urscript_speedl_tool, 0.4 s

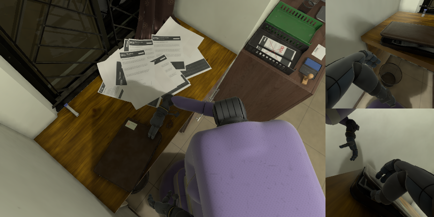R 13 1077 315, -33 74 -59, -38 -67 -63, 32, tips 17 17 105, 26 64 107, 7 64 107. L 55 1103 8, 8 81 59, 94 -25 23, 83, tips 17 11 104, 26 -92 107, 7 -92 107. Camera 1124, 5 92 40, 100 -6 0

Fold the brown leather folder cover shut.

speedl(in_tool([0.001, -0.026, -0.009, 0.16, 0.00, -0.03]), a=5) # right
rq_move(158) # right
set_thumb([0.001, 0.000, 0.003]) # right
set_index([0.000, 0.000, 0.000]) # right
set_middle([0.000, 0.000, 0.000]) # right
speedl(in_tool([0.000, 0.000, 0.000, 0.00, 0.00, 0.00]), a=5) # left
rq_move(0) # left
set_thumb([0.000, 0.000, 0.000]) # left
set_index([0.000, 0.000, 0.000]) # left
set_middle([0.000, 0.000, 0.000]) # left
